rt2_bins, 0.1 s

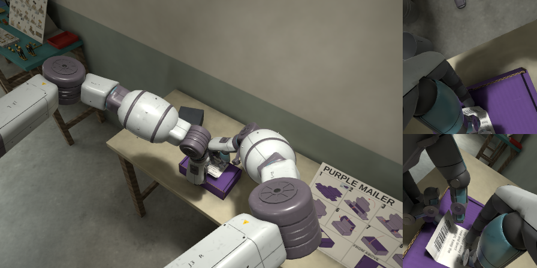R 787 9 884, -3 0 -100, -3 100 0, 1, tips 18 43 152, 24 75 154, 9 54 93. L 725 22 899, 70 9 -71, 67 26 70, 5, tips 21 -40 153, 24 -76 155, 9 -54 93. Base. Camera 224 -346 1809, 52 41 -75, 64 -76 3

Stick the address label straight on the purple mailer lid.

0 125 128 128 127 128 129 245 129 128 128 128 128 128 128 128 128 128 128 128 128 128 128 245 128 128 128 128 128 128 128 128 128 128 128 128
